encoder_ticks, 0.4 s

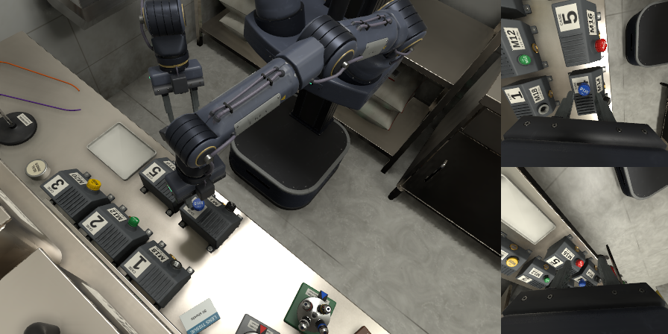R joints 22 56 59 87 -61 61 -11, 563 -60 165, 19 31 -93, -86 51 0, 50. L joints -14 75 -17 25 -3 84 85, 686 104 134, 0 0 -100, -97 26 0, 39. Torso joints 468. Camera 893 351 840, -42 -26 -87, -64 77 8
2303,2688,2721,3033,1351,2740,1926,50,1887,2900,1852,2328,2015,3006,3010,39,468

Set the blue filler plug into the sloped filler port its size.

2302,2689,2721,3032,1351,2741,1925,50,1890,2906,1852,2330,2015,2997,3010,39,468
